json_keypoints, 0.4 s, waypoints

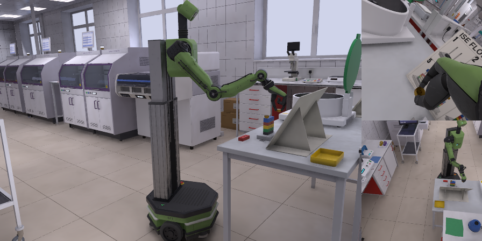R 666 -117 139, 0 -1 -100, 99 12 0, 9, tips 15 30 124, 15 63 125, 7 45 63, -11 42 56. Base. Camera 729 -1861 456, -35 91 -22, 94 35 -4
{"arm": {"points": [666.0, -115.6, 258.9, 651.5, -118.3, 139.0, 680.0, -115.0, 138.9], "thumb": [15.0, 30.1, 123.7], "index": [15.2, 62.9, 125.5], "middle": [6.7, 44.7, 63.2], "ring": [-10.6, 42.1, 56.1]}, "base": [0.0, 0.0, 0.000]}

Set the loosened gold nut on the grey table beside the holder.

{"arm": {"points": [671.4, -103.5, 178.9, 661.7, -105.0, 58.9, 681.5, -102.6, 58.9], "thumb": [16.1, 42.5, 120.3], "index": [17.1, 49.2, 120.9], "middle": [6.7, 44.8, 63.2], "ring": [-10.7, 42.2, 56.0]}, "base": [0.1, 0.0, 0.000]}
